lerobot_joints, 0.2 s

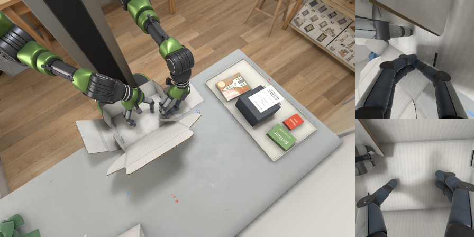R joints -28 -5 93 31 -60 105, 442 4 801, 24 -3 -97, -2 -100 3, 78, tips 0 -45 145, 12 50 147, -12 51 146. L joints -2 0 86 8 -73 -91, 498 86 813, 14 -75 -65, 19 67 -72, 0, tips 0 4 144, 12 -4 146, -12 -5 146. Torso joints 704. Base. Camera 799 -14 1497, -34 17 -92, 58 81 -6
{"right_j1.pos": -27.9, "right_j2.pos": -5.0, "right_j3.pos": 92.8, "right_j4.pos": 31.4, "right_j5.pos": -60.3, "right_j6.pos": 104.9, "right_grip.pos": 62, "right_thumb_x.pos": 0.0, "right_thumb_y.pos": -45.3, "right_thumb_z.pos": 145.1, "right_index_x.pos": 11.5, "right_index_y.pos": 49.7, "right_index_z.pos": 146.9, "right_middle_x.pos": -11.5, "right_middle_y.pos": 50.6, "right_middle_z.pos": 145.8, "left_j1.pos": -2.3, "left_j2.pos": -0.4, "left_j3.pos": 86.5, "left_j4.pos": 8.0, "left_j5.pos": -72.8, "left_j6.pos": -91.5, "left_grip.pos": 0, "left_thumb_x.pos": 0.0, "left_thumb_y.pos": 4.2, "left_thumb_z.pos": 144.2, "left_index_x.pos": 11.5, "left_index_y.pos": -3.9, "left_index_z.pos": 146.0, "left_middle_x.pos": -11.5, "left_middle_y.pos": -4.9, "left_middle_z.pos": 145.9, "t1.pos": 704.3, "forward.pos": 0.0, "left.pos": 0.0, "turn_left.pos": 0.0}

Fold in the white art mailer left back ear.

{"right_j1.pos": -28.2, "right_j2.pos": -4.8, "right_j3.pos": 91.6, "right_j4.pos": 31.0, "right_j5.pos": -59.8, "right_j6.pos": 104.8, "right_grip.pos": 66, "right_thumb_x.pos": 0.0, "right_thumb_y.pos": -50.1, "right_thumb_z.pos": 145.5, "right_index_x.pos": 11.5, "right_index_y.pos": 49.6, "right_index_z.pos": 146.9, "right_middle_x.pos": -11.5, "right_middle_y.pos": 49.9, "right_middle_z.pos": 146.3, "left_j1.pos": 5.8, "left_j2.pos": 1.0, "left_j3.pos": 85.9, "left_j4.pos": 12.9, "left_j5.pos": -79.8, "left_j6.pos": -99.4, "left_grip.pos": 0, "left_thumb_x.pos": 0.0, "left_thumb_y.pos": 3.2, "left_thumb_z.pos": 144.5, "left_index_x.pos": 11.5, "left_index_y.pos": -2.0, "left_index_z.pos": 145.9, "left_middle_x.pos": -11.5, "left_middle_y.pos": -4.8, "left_middle_z.pos": 146.2, "t1.pos": 703.6, "forward.pos": 0.0, "left.pos": -0.1, "turn_left.pos": 0.0}
